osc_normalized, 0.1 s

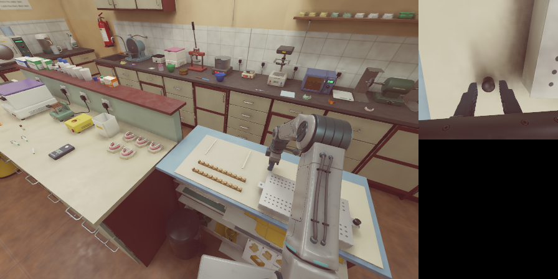R 652 -63 37, 0 0 -100, -98 18 0, 34. Base. Camera 7 165 724, 75 14 -64, 18 -98 0

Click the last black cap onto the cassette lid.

[0.000, 0.000, -0.019, 0.000, 0.000, 0.000, 0.39, 0.000, 0.000, 0.000]
